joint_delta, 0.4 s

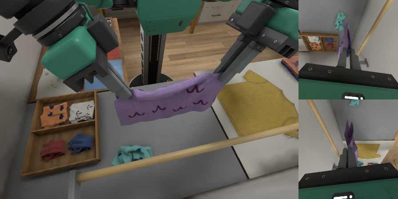R joints 119 48 -95 76 -60 87 -60, 675 -289 512, 20 42 -89, -98 0 -22, 2. L joints 107 9 -76 66 -78 84 -31, 678 -87 511, 19 -43 -88, 98 1 20, 10. Torso joints 651. Base. Camera 826 -283 719, -50 15 -85, 24 97 3

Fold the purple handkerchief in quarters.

R495530481585519485555498 L471549500599519502554491 B500500500
